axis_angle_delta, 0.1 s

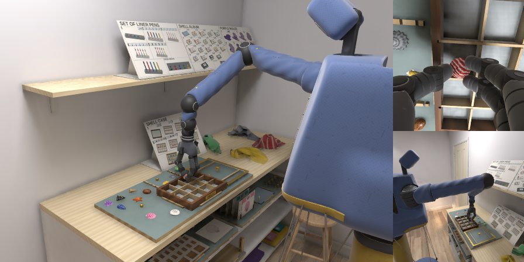R 715 -110 84, 1 2 -100, -99 11 -1, 15, tips 0 -19 177, 15 18 179, -15 18 178. Base. Camera -79 1105 772, 50 -81 -30, -85 -53 3

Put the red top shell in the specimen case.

position: 0.1 -0.3 -0.2; rotation: -0.99 -0.06 -0.15 0.3; gripper: 0.0; thumb: 0.0 0.4 -0.1; index: 0.0 -0.5 -0.1; middle: 0.0 -0.2 -0.1
base: 0.0 0.0 0.0
